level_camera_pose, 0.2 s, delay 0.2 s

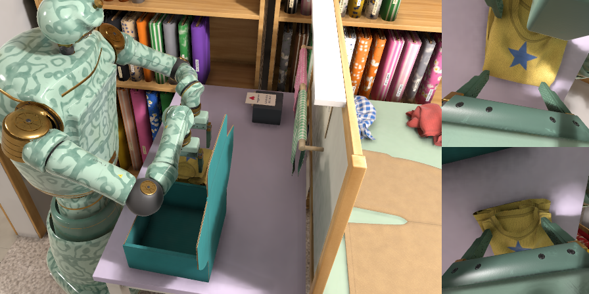R -122 904 923, 1 100 6, -99 0 16, 104. L -100 895 1034, -1 99 -10, -99 1 16, 105. Base. Camera 944, 0 66 75, 100 0 0
R470726481501600506401500516104 L475724509499599490401501516105 B500500500

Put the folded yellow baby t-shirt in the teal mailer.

R470727481 L475725509
